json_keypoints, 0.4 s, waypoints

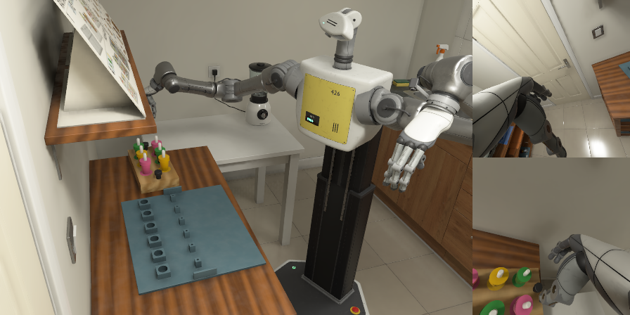R 425 -763 1121, 0 0 -100, 58 -81 0, 69, tips 12 9 134, 26 93 135, 7 94 135, -11 43 71. L 510 482 1426, 0 0 -100, -100 0 0, 104, tips 9 10 133, 25 -112 135, 7 -113 135, -11 -113 131. Base. Camera 1328 794 1901, -60 -63 -49, -73 68 2
{"right": {"points": [424.1, -762.6, 1241.3, 398.6, -727.0, 1121.1, 450.5, -799.0, 1121.5], "thumb": [11.7, 8.5, 134.0], "index": [25.9, 93.3, 135.1], "middle": [6.9, 93.7, 135.1], "ring": [-11.0, 43.2, 71.3]}, "left": {"points": [510.0, 482.4, 1546.4, 447.8, 482.3, 1426.6, 571.5, 482.3, 1426.3], "thumb": [8.8, 9.9, 133.1], "index": [24.9, -112.5, 134.8], "middle": [6.5, -112.6, 135.3], "ring": [-11.4, -113.3, 131.3]}, "base": [0.0, 0.0, 0.000]}

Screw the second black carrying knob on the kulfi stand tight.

{"right": {"points": [424.6, -762.5, 1242.9, 397.3, -727.1, 1123.0, 451.1, -797.6, 1122.7], "thumb": [11.3, 8.4, 134.0], "index": [25.9, 93.5, 135.0], "middle": [6.9, 93.8, 135.1], "ring": [-11.0, 43.0, 70.6]}, "left": {"points": [510.1, 482.3, 1546.5, 448.0, 482.1, 1426.7, 571.7, 482.1, 1426.4]}, "base": [-0.1, 0.0, 0.000]}
